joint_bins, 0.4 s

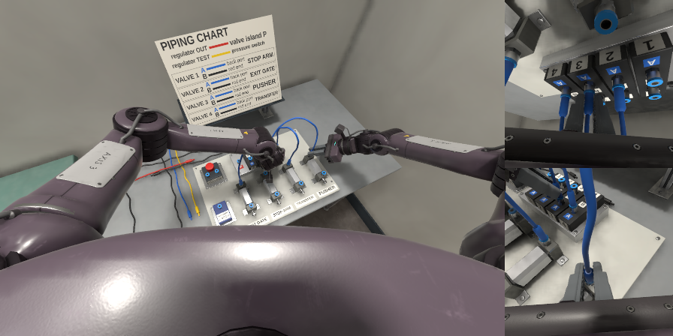R joints 70 56 -113 73 -13 35 -129, 541 -254 913, 26 70 -66, 94 -34 0, 11. L joints 71 4 -110 77 -43 -51 145, 543 -68 919, 65 -5 -76, 9 100 1, 11. Torso joints 872. Base. Head 0 62. Camera 116 -2 1564, 47 0 -88, 0 -100 0

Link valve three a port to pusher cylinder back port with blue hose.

131 132 128 134 126 126 128 0 128 129 129 130 126 127 129 1 128 128 128 128 128 128
